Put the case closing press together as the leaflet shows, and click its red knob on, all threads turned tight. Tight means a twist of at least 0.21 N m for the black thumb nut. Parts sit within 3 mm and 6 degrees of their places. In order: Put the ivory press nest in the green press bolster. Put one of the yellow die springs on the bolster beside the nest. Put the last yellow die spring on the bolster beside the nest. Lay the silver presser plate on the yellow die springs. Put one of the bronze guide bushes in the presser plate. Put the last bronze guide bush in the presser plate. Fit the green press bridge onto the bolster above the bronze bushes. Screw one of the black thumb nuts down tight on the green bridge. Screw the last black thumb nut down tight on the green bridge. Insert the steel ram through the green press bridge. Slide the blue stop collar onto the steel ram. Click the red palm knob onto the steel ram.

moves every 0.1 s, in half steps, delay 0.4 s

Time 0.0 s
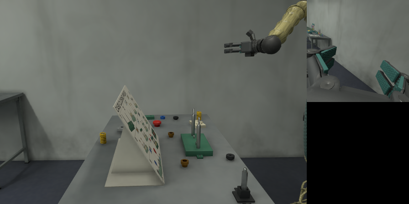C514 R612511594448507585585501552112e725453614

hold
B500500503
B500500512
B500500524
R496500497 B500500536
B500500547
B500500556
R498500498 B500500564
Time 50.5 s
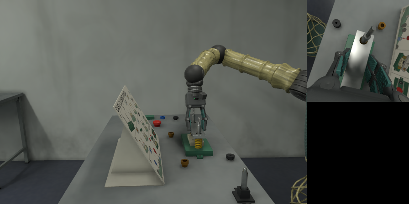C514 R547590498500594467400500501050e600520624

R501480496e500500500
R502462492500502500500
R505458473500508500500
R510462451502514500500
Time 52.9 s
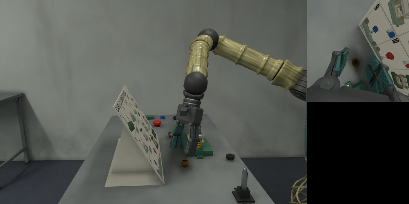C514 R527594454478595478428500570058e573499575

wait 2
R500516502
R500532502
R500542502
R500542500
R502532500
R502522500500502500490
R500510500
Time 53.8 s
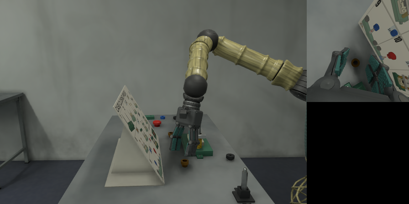C514 R527598454479595478428500570058e572502574

R500504498
hold
R502500500500498500463
hold
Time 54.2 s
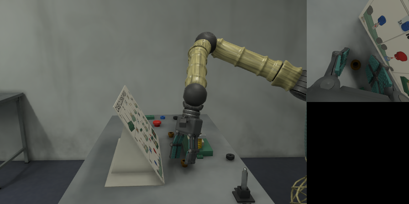C514 R527605454478595478429500570049e570503573

hold
R500500498
hold
hold
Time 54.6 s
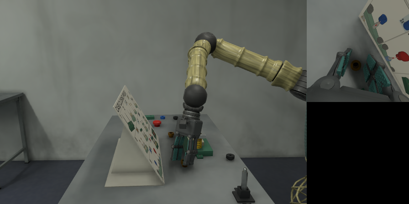C514 R527605454479595478428500570029e570504574

hold
R500476500500502500500
R502448500
R505422507500508500500
R509410514500516500500
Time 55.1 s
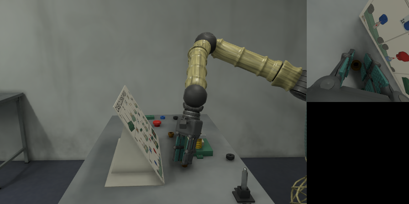C514 R527605454479595478428500570029e570504573

R518402524500522500500
R526404532502524500500
R534410544502524500500
R540420553500524498500e553464549
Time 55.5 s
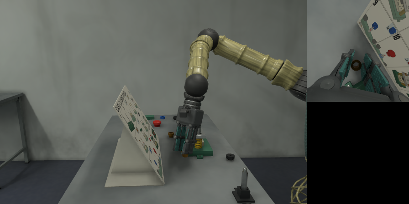C514 R528593455477595478432500573029e573499575

R547430562500524498500e556472556
R550442567502524498500
R554456568502524498500
R552472565500522500500
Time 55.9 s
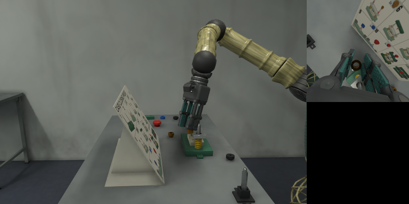C514 R534573463473595483446500584029e583487582

R539496551500516500500
R522512531502510498500
R508514512
hold
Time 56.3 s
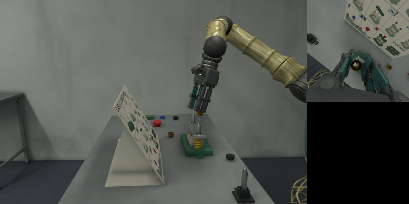C514 R545561478471595488462500592029e596482595

R502498500
hold
hold
hold
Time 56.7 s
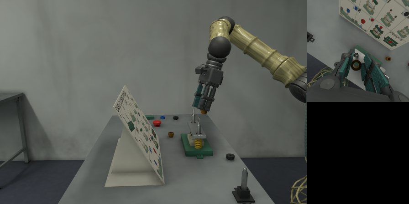C514 R549563483471595490468500595029e602482601

R483504495
R467510489
R471520490
R485528495
R496536497498500502500
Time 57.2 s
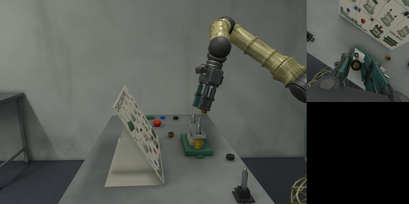C514 R549562484471595490468500595029e602481601

R500544498
R500538500
R500528500
R502528498
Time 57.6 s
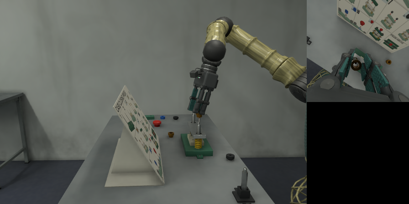C514 R544567482471595490468500595029e598483598

R502536498
R500540500e484516497
R500536500e484516497
R500528500e489512496
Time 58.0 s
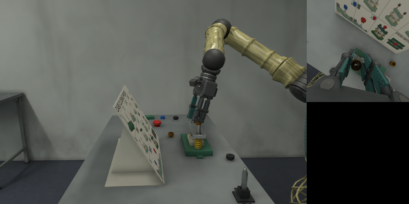C514 R544575482471595489468501595029e596485598

R500520500e493508496
R502514500e495506497
R502510500e496504497
R500506500e498502498
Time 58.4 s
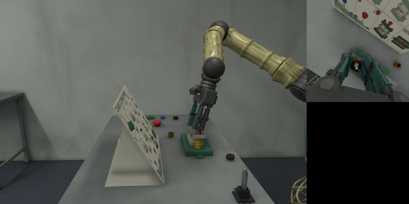C514 R544583482471595490468500595029e593488597

Re498502498
hold
hold
R500504500500502500517
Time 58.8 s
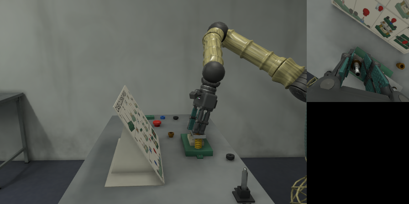C514 R544586482471595489467500595029e591489596

R500502500
hold
R500496500
R500474498
R500446498
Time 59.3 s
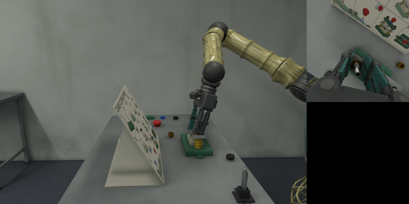C514 R544586482471595490468501595036e591489596

R500422500
R500412502
R494426509
R487450522
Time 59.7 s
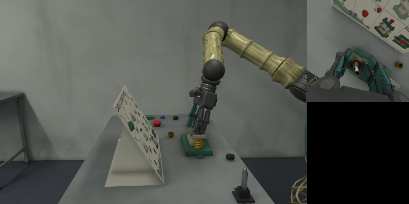C514 R544583482471595490468500595046e592488596

R473478552500506500500e521518539
R460500578500512500500e522530551
R455520591500516500500e524536556
R453530593502518500512e520538551
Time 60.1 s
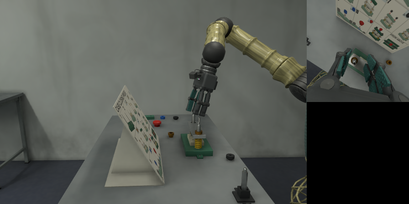C514 R543565484471595490468500595046e600483600

R453540591502518500500
R456548589502516500500
R456556587502518500500
R459560582500518500500
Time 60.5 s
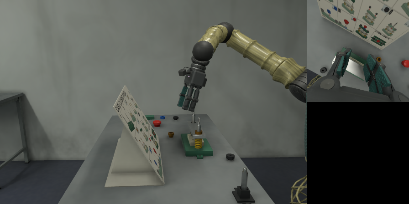C514 R534567500470595492477501597046e603488609

R464568570500516500500
R470572559502516500500
R480562539502514502500
R493546517502508502500
